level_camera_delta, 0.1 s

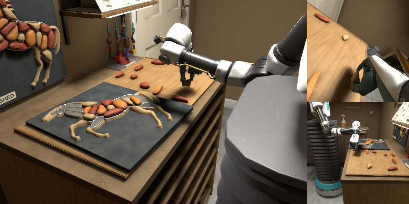R 133 409 939, 0 100 0, 62 0 79, 26, tips 15 16 124, 15 72 125, 7 44 64, -9 41 57, -21 40 52. Base. Camera 471, -1 47 88, 100 1 0

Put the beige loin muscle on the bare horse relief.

R499500499500500500485t500509499i501491498m500501498r499501499l500500500 B500500500
